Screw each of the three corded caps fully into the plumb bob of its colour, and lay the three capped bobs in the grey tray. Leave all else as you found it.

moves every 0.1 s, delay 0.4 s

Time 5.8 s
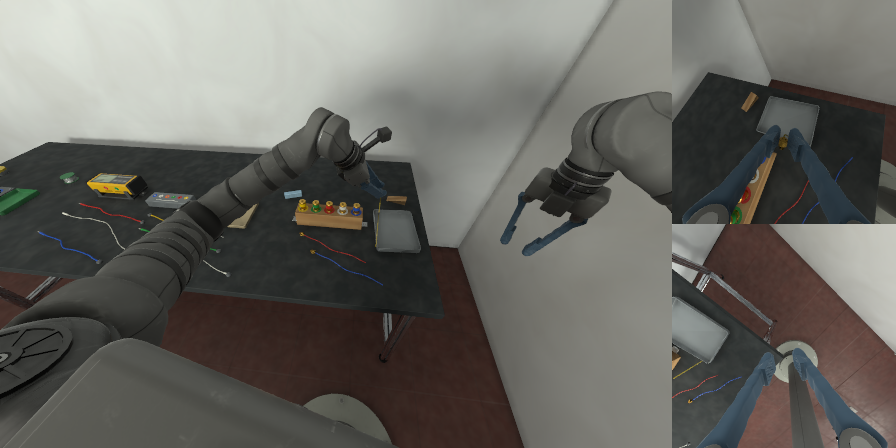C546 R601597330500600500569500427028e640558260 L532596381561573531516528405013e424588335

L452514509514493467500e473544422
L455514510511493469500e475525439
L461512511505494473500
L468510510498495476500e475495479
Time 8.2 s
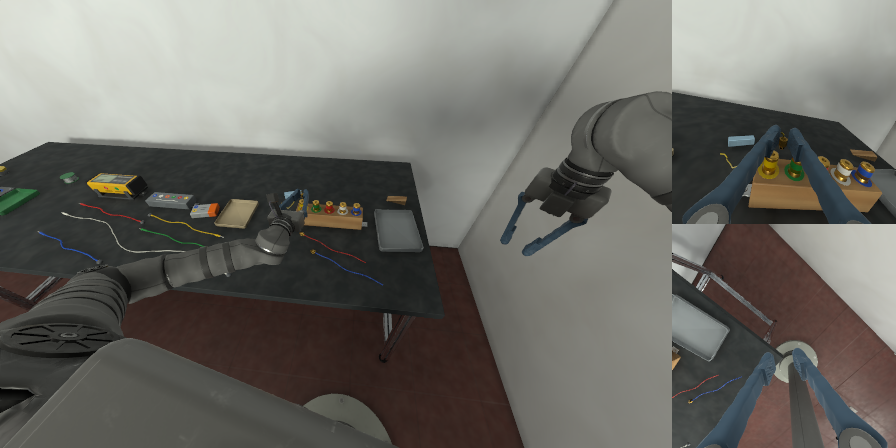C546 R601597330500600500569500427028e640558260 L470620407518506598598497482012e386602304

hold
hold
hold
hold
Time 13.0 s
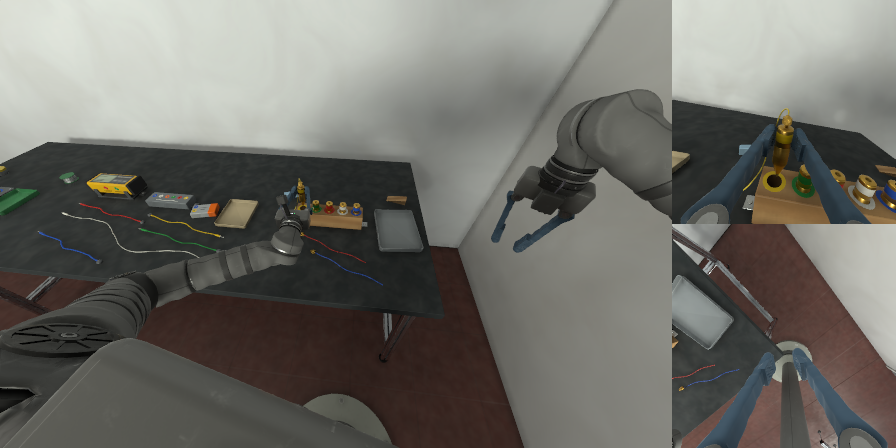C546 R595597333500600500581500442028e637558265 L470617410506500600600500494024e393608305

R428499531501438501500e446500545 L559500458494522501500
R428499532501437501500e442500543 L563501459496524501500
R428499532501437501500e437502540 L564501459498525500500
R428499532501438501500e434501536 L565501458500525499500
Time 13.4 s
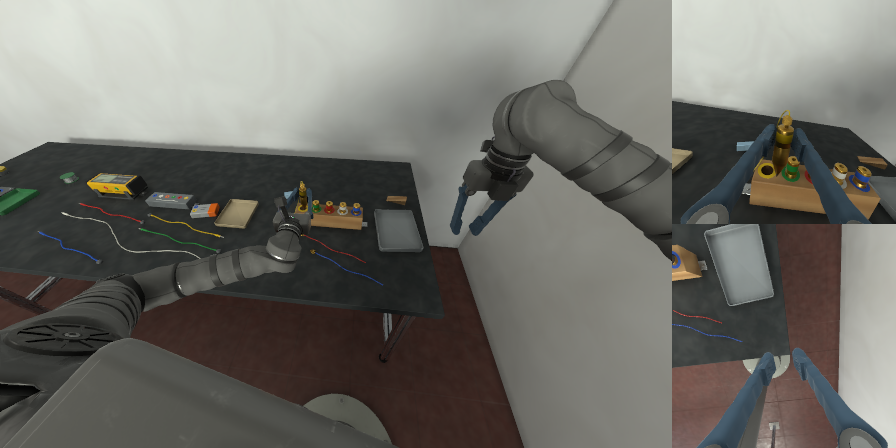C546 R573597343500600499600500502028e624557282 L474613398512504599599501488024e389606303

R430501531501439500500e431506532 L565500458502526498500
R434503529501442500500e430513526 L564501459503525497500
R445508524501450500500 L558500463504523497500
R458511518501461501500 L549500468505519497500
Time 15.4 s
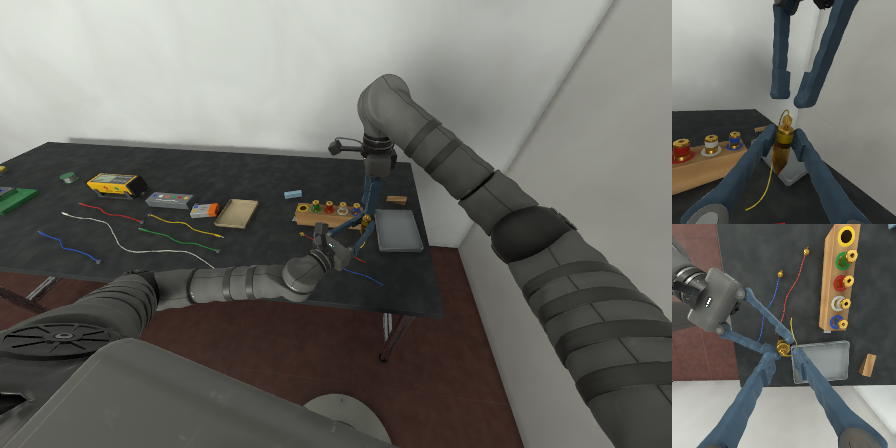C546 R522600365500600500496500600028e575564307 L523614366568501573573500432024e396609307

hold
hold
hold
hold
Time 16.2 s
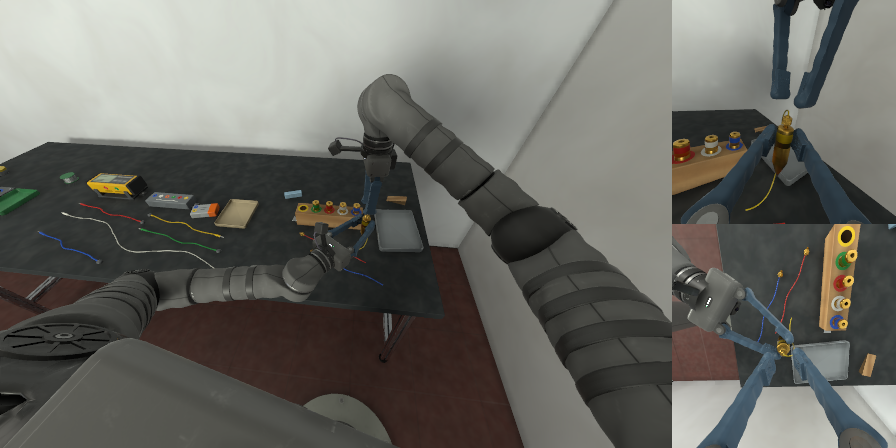C546 R522600365500600500496500600028e575564307 L523614366568501573573500432024e396609307

hold
hold
hold
hold
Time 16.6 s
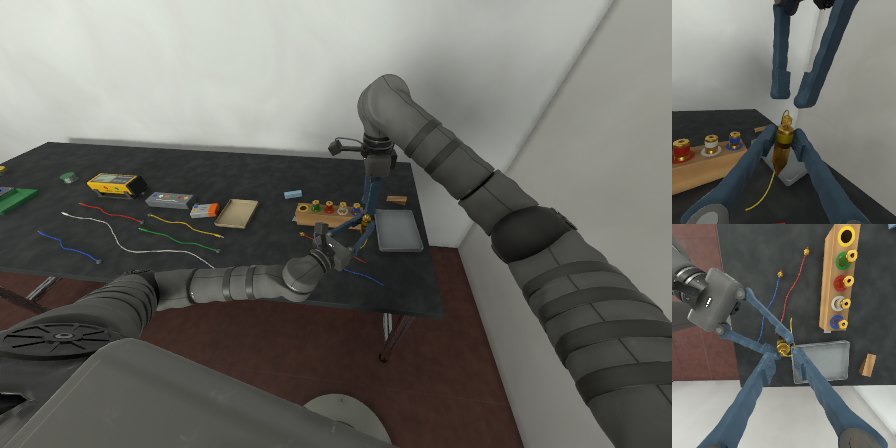C546 R522600365500600500496500600028e575564307 L523614366568501573573500432024e396609307

R500501500500511500500
R500501500500523500500
R500503500500539500500
R500503500500551500500
R500504500500559500500
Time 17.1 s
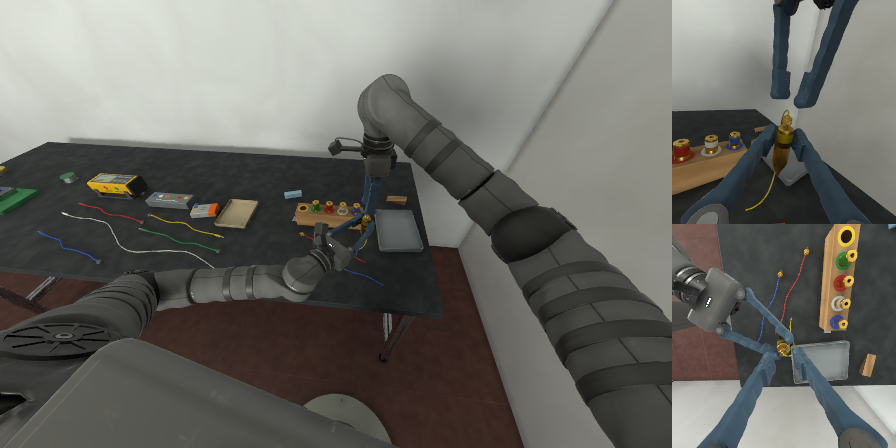C546 R522600365500600500496500600028e575564307 L523614366568501573573500432024e396609307

R500504500500562500500
R500505500500563501500
R500505500500563501500
R500507500500559500500
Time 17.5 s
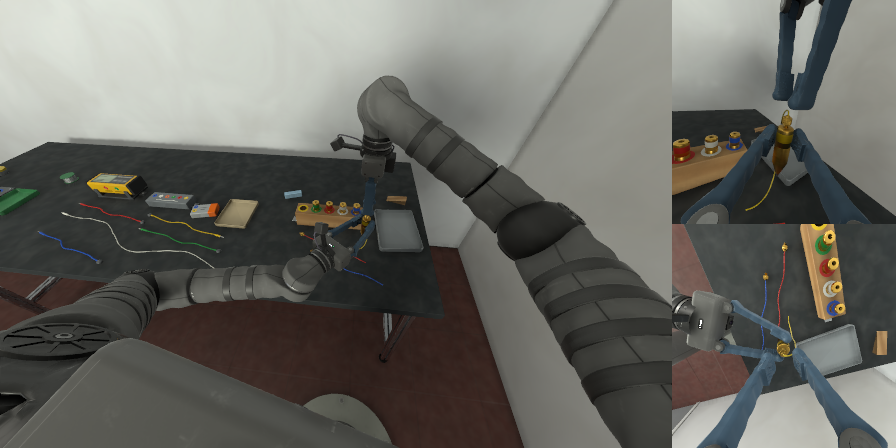C546 R522601365500600500530500595028e576561307 L523614366568501573573500432024e396609307

R500508500500553500500
R500512500500537500500
R500514500500522500500
R500513500
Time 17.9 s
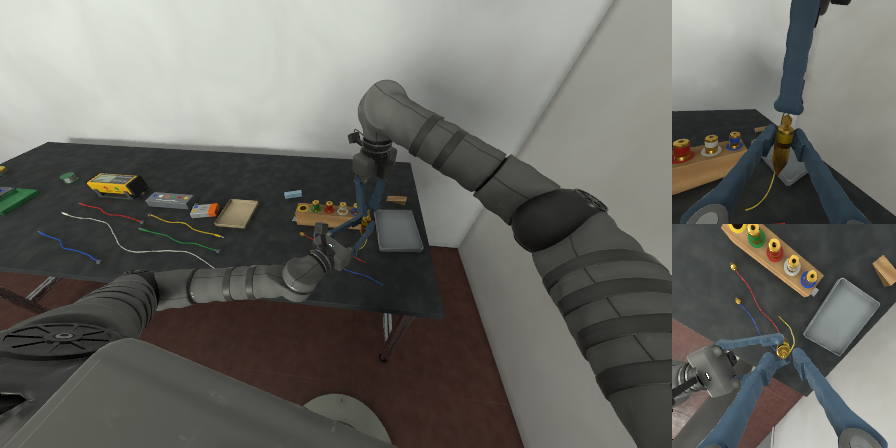C546 R522602365500600500584500555028e579555307 L523614366568501573573500432024e396609307

R500510500500503500472
R500506500
hold
hold
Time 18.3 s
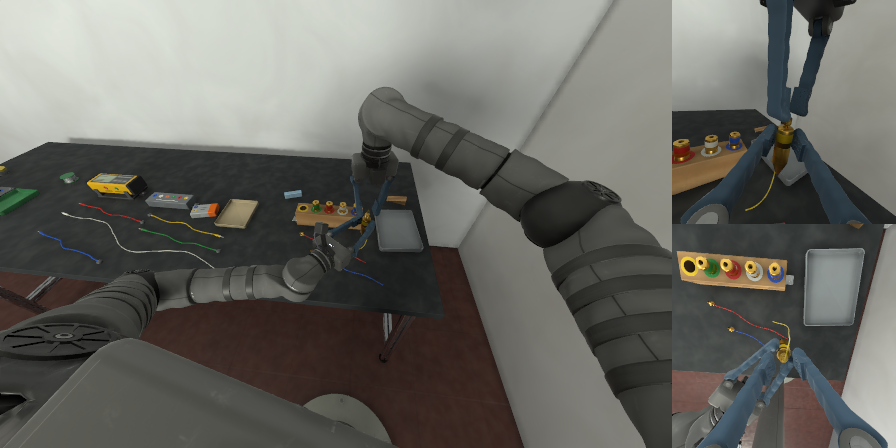C546 R522606365500600500599500511028e580553307 L523614366568501573573500432024e396609307

L500499500501500499500
hold
hold
hold
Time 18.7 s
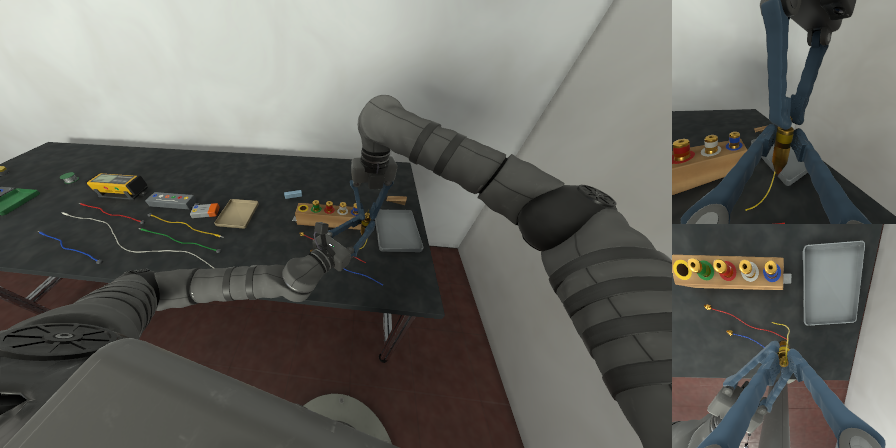C546 R522608365500600500600500508013e580554307 L523614366568501573573500432024e396609307

hold
hold
hold
hold
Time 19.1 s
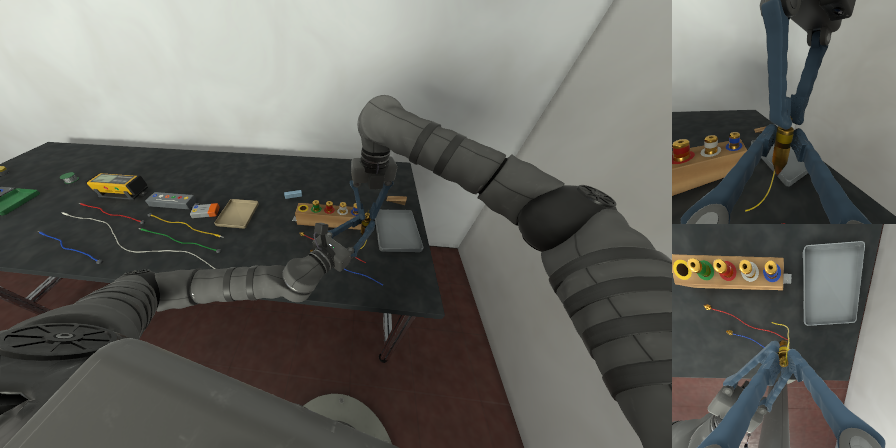C546 R522608365500600500600500508012e580554307 L523614366568500573573500432024e396609307

R500501500500523500500 L500500500500496500500
R501501500500546500500 L500499500500492500500
R501500500500564500500 L500499500500488500500
R501500499501571500500 L500499500500486500500
R500500500501574500500 L499499500500486500500
R500501499501575500500 L499499500500486500500
R500501500500575501500 L499499500500486500500
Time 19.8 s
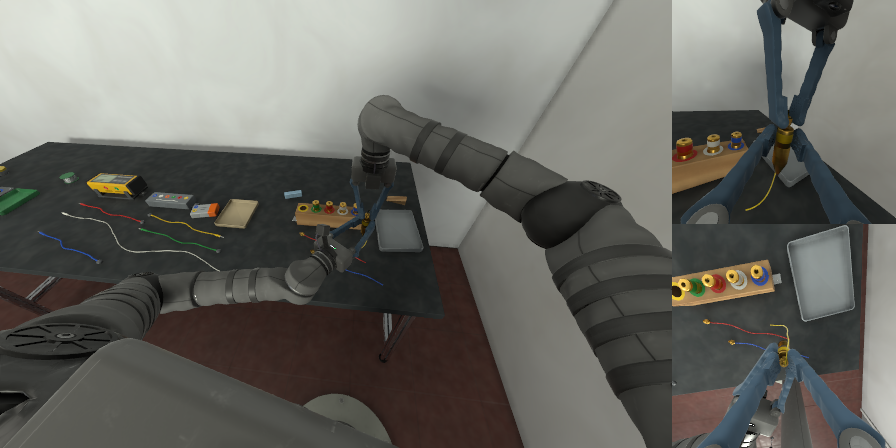C546 R522608365500600500598499480012e580552307 L523614366564500576576500436024e397610306

R500501499500575501500 L500499500500486500500e530523490
R500500500500575501500 L500499500500485499500e532522489
R500500500500575500500 L500499500500485499500e533522488
R500501499500575500500 L500499500500486500500
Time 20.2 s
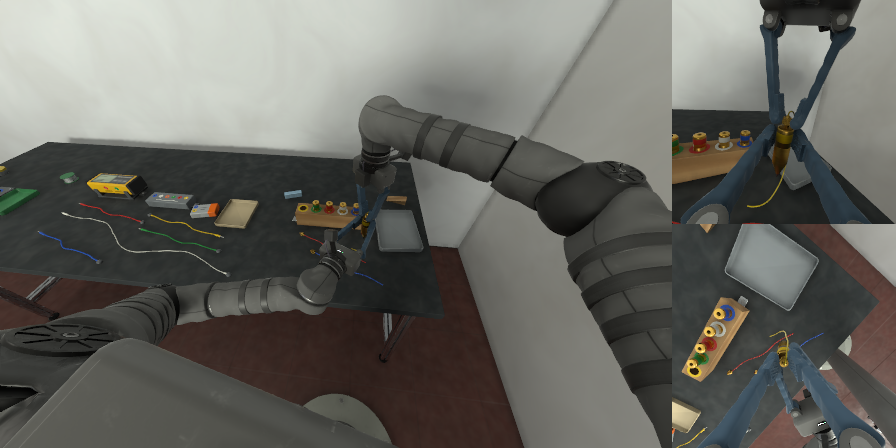C546 R522608365501600500554500416012e581545306 L523614366552500585585500448024e405618303

R500500500501575500500 L500499500500486500500
R500501499501575500500 L500499500500486500500
R499501500500575500500 L499499500500486500500
R499501500500575500500 L499499500499486500500
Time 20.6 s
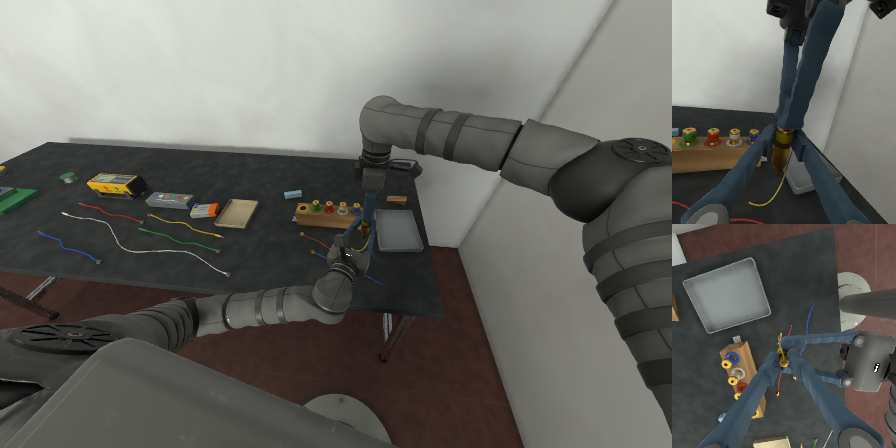C546 R522608365500600500475500403012e580537306 L523614366538500593593500462024e414625300

R499501500500575500500 L499499500500486500500
R500501500500575500500e492483497 L500499499500486500500
R500501500501575500500e496490498 L500499499500485500500
R500501500501575500500e499496499 L500499500500485500500
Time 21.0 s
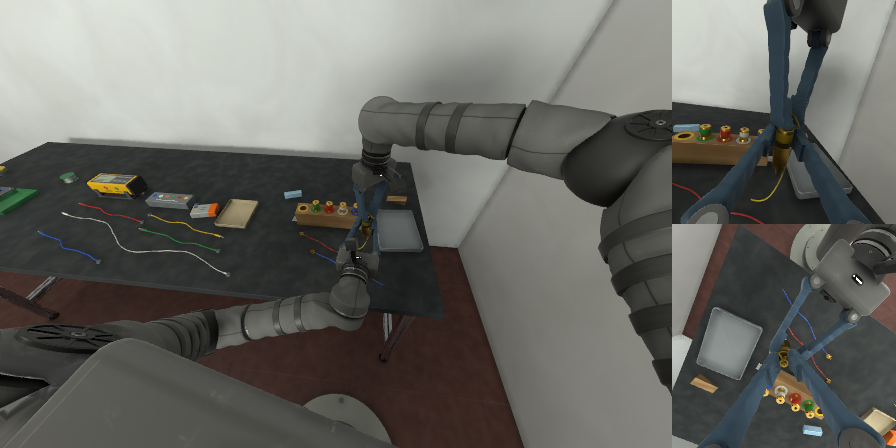C546 R522609365500600500412500452012e578530305 L522614366523500597597500477024e425631295

R499501500501575500500e500498499 L500499499500486500500
R499501500500575501500e500499500 L500499499500486500500
R499501500500575501500e496493498 L500499500500486500500
R500501501500575501500 L500499500500486500500
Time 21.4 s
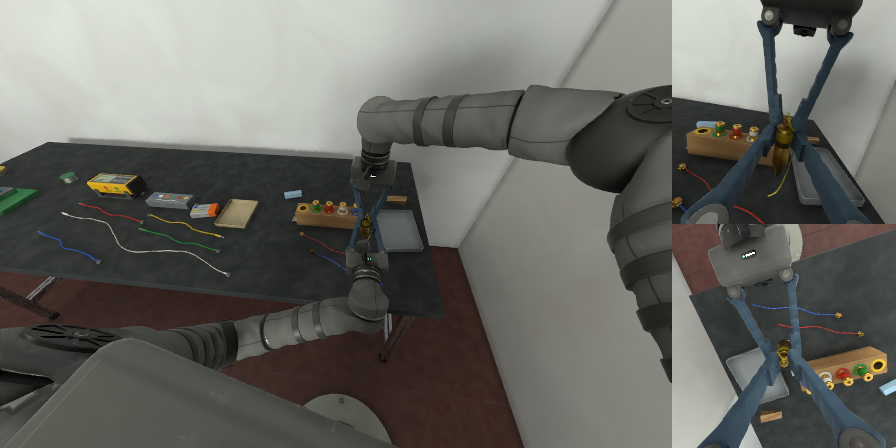C546 R522609365501600500405501532012e575524304 L522614366507500600600500493024e436635290

R500501501501571500500 L500499500500487500500
R499500501501552500500 L500499499500491500500
L500499499
L500499499499498500500
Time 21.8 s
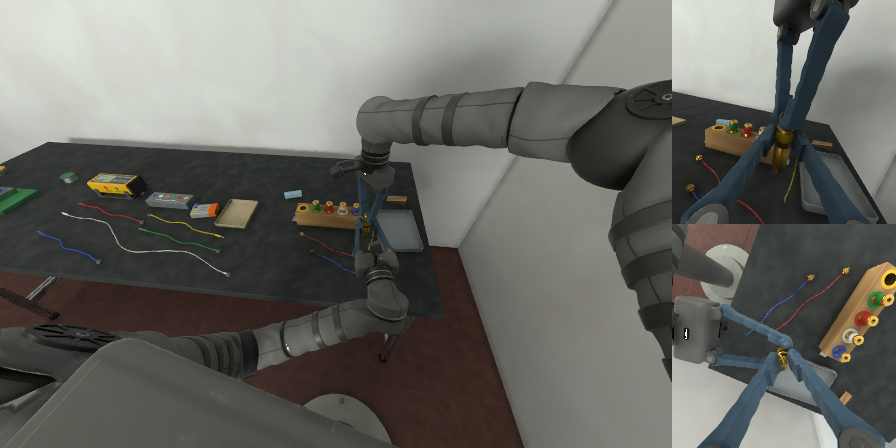C546 R522609365500600500459501591012e574523303 L522614366491500600600500509024e448637286

R500501500
hold
hold
hold
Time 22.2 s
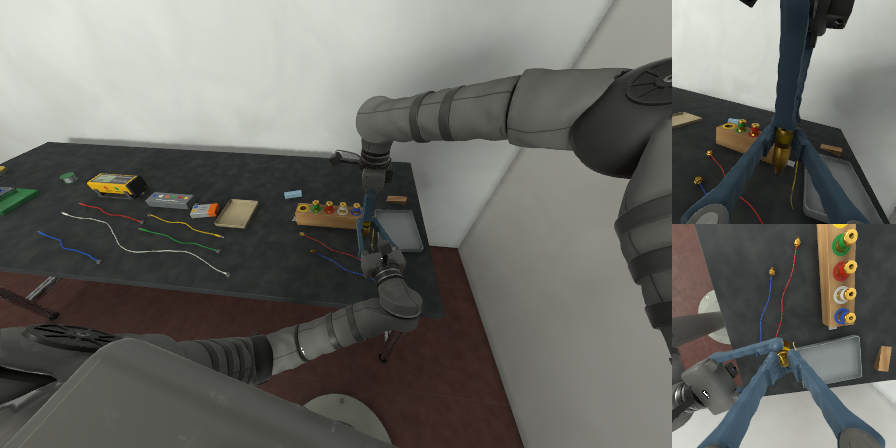C546 R522609365500600500512500599012e571518302 L522614366482500598598500518024e456637283

R500500500500500500500
hold
hold
hold
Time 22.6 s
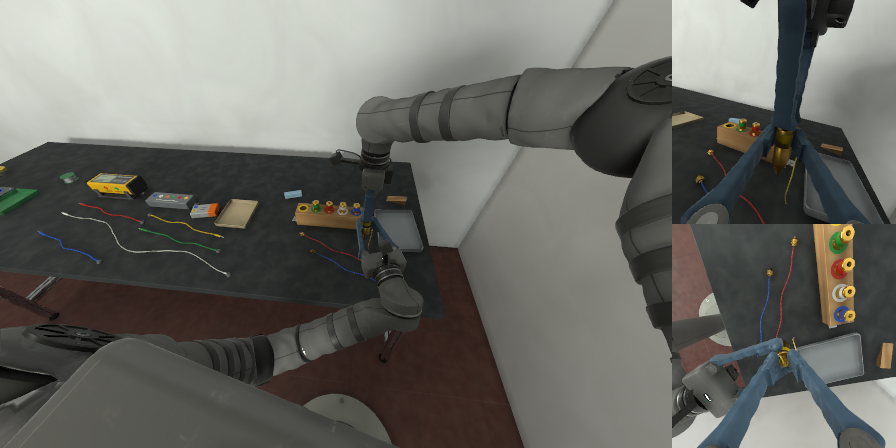C546 R522609365500600500514500599012e571518302 L522614366481500598598500519024e456637283

L501499500500500500510
L501499500500500500505
hold
L500500500
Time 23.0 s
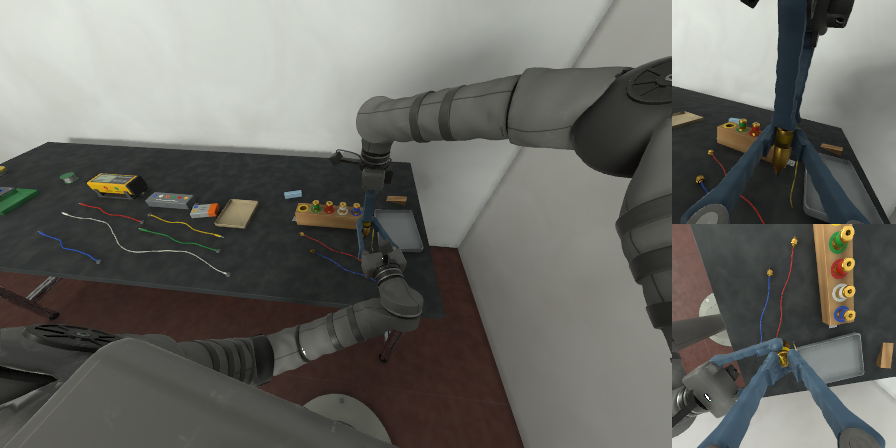C546 R522609365500600500514500599012e571518302 L522614366481500598598500519024e456637283

R500499501500495500500 L500501500500501500500
R500499500500473500500 L500502500500506500500
R500499500500450500500 L500503500500512500500
R500499500500432500500 L500503500500516500500
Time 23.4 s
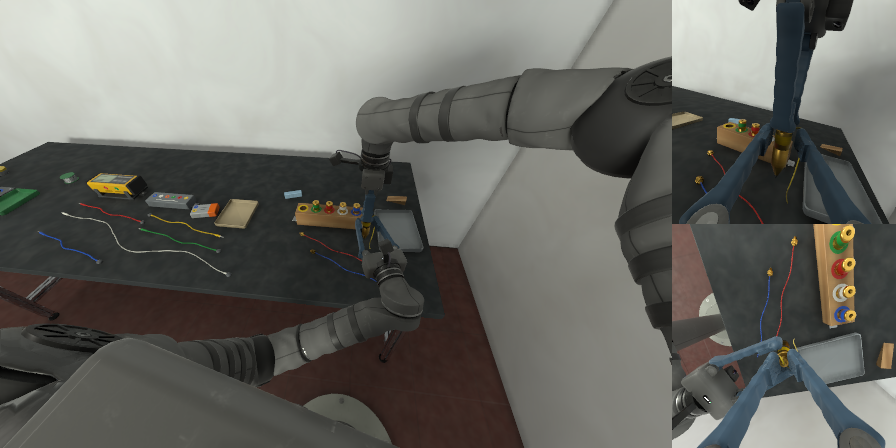C546 R522609365500600500514500599012e571518302 L522614366481500598598500519034e457637283

R500499500500424500500e516523504 L500503500500518500500
R501499500500421500500e515524504 L501503500500519500500
R501499500500421500500e514525504 L501503500500519500500
R501499500500420500500e512526504 L501503500500519500500
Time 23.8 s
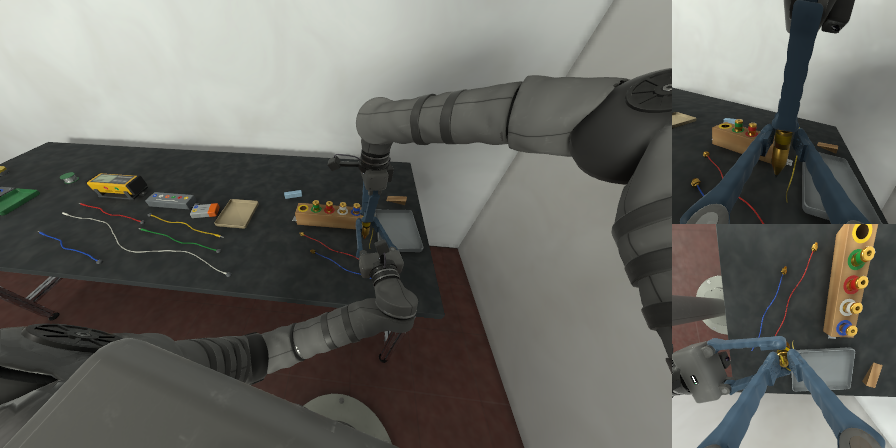C546 R522609365500600500482500598012e572521303 L522614366488500599599500512029e453638284

R501499500500420500500 L500503500500519500500
R501499500500420500500 L500503500500519500500
R500499500500420500500 L500503500500519500500
R501499500500420500500 L501503500500519500500
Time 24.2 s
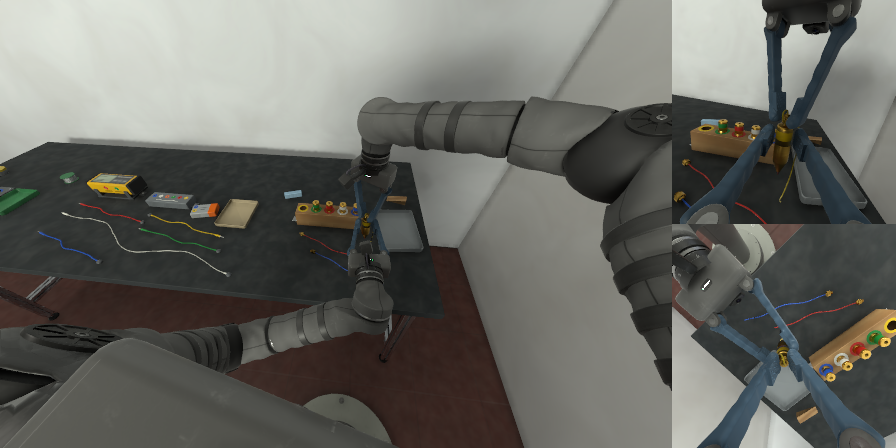C546 R522609365500600500414500551012e577528304 L522615366508500600600500492029e439636288

R500499500500420500500 L501503500500519500500
R500499500500420500500 L501502500500519500500
R500499501500420499500 L501502500500520500500
R500499501500420499500 L500503499500520500500e460466520
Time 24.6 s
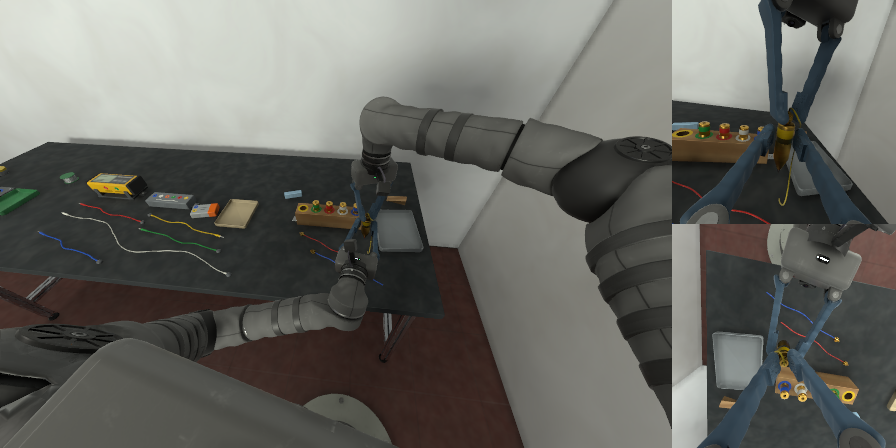C546 R522609365500600500406500466012e581537305 L523616366529500596596500471029e424631295

R500500501500419500500 L500503499500519500500e462465519
R500500501500419500500 L500503499500519500500e466466516
R501499500500423500500 L500503500500518500500
R500499500501436500500 L500502500500514501500
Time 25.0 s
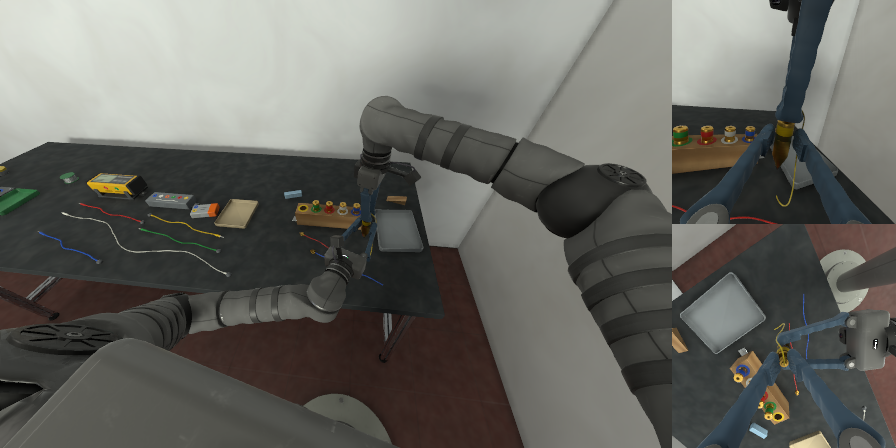C546 R522609365500600500466500406012e582546306 L523617366548500588588500452029e410623300

R500499500501452500500 L500502500500509501471
R500500500500471500500
hold
hold
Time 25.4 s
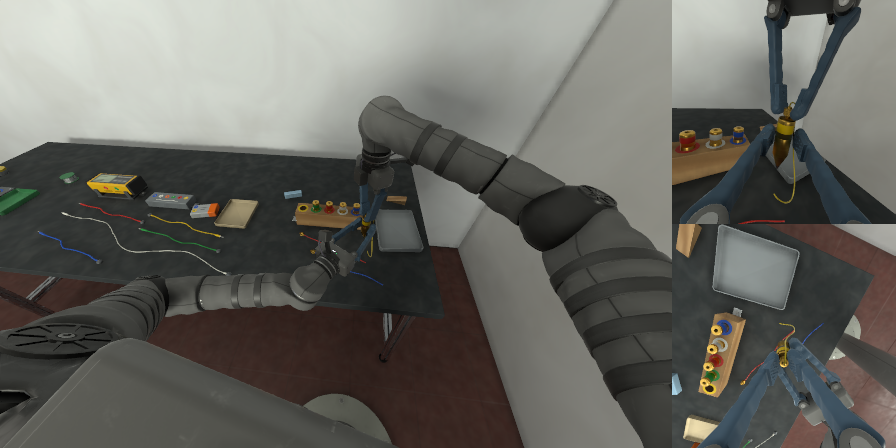C546 R522609365500600500550500413012e580554307 L523618366564500577577500436029e399612306

hold
hold
R500499500500505500500 L500499500500498500500
R500499500500525500500 L500499500500494500500
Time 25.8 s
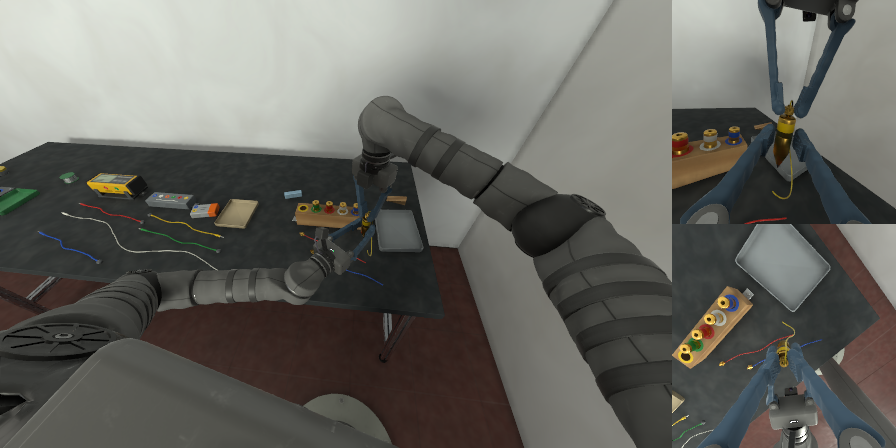C546 R522609365500600500575500434012e580558307 L523618366568500573573500432025e396609307

R500499499500547500500 L500499500500489500500
R500499499501564500500 L500500500500486500500
R500500499501572500500 L499500500500484500500
R500500500501574500500 L499500500500483500500
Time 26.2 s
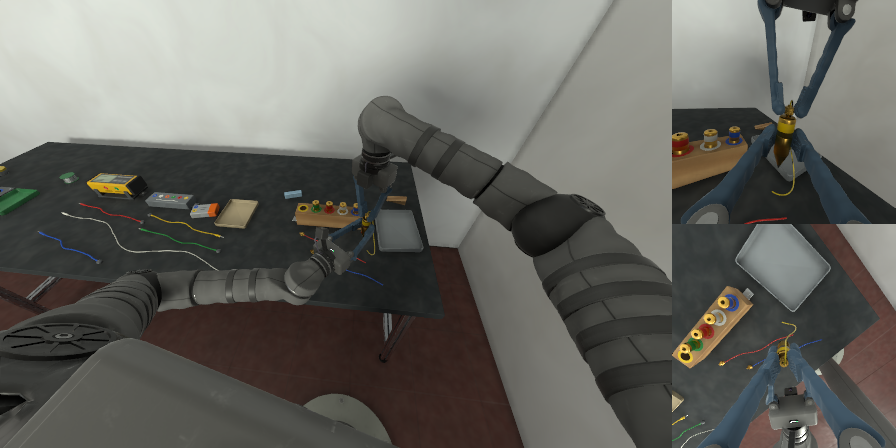C546 R522609365500600500574500432012e580558307 L523618366568500574574500432024e396609307

R500500500500575501500 L499500500500482500500
R500500500500575501500 L499500501500482500500
R500500500500576501500 L500500500500483500500
R500500500500576500500 L499499500500483500500
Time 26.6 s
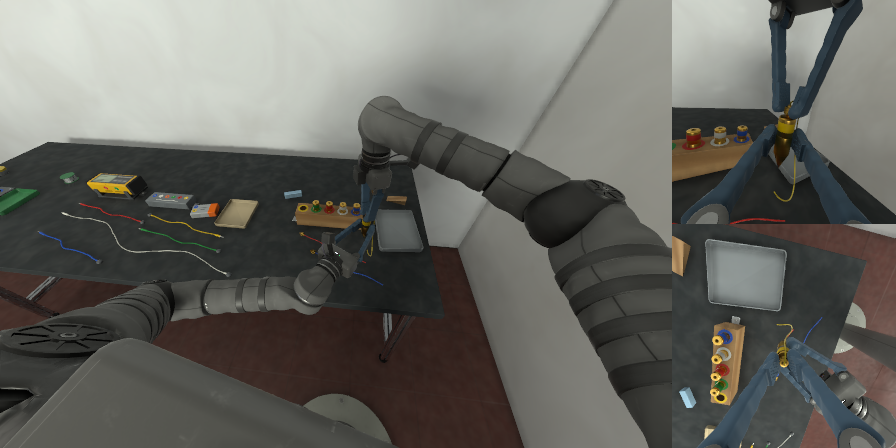C546 R522609365501600500516500401012e581552307 L523618366556500583583500444024e402615305

R499499500500576500500 L499499500500483500500
R499500500500575500500 L499499500500483500500
R500500500501575500500 L500500500500483500500
R500500500501575500500 L500500499500483500500
